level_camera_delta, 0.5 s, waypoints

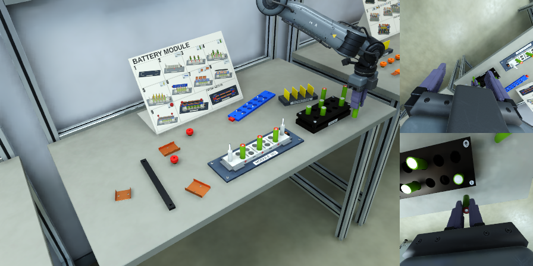R 521 669 1030, 1 100 0, 84 0 55, 17. L 545 398 764, 0 100 0, -95 0 31, 94. Base. Camera 747, -5 59 80, 100 8 0

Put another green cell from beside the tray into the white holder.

R320449428500500500483 L500500500
